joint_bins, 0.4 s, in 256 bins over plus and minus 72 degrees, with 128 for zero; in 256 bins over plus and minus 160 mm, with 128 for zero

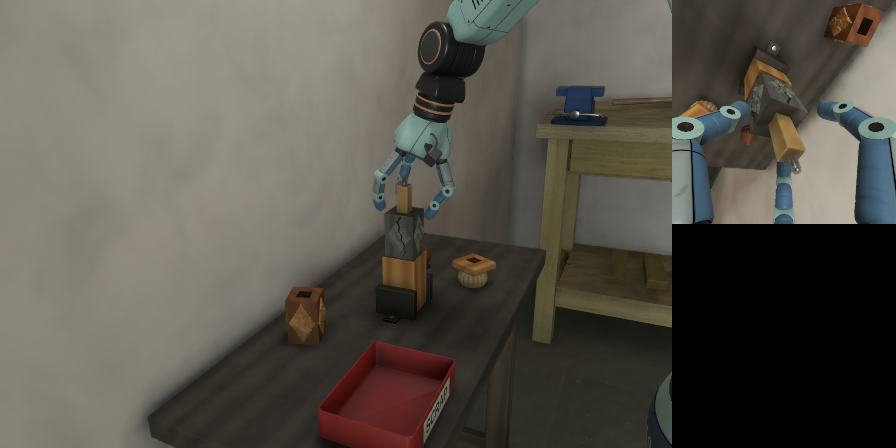R joints 35 5 114 21 36 -36, 396 -239 199, 29 -7 -95, 93 -20 30, 79, tips 0 -48 146, 41 24 147, -41 24 147. Torso joints 168. Camera 233 638 469, 29 -90 -33, -95 -29 -5

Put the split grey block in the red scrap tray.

127 133 131 132 120 123 142 128 128 128 128 128 128 128 128 128 128
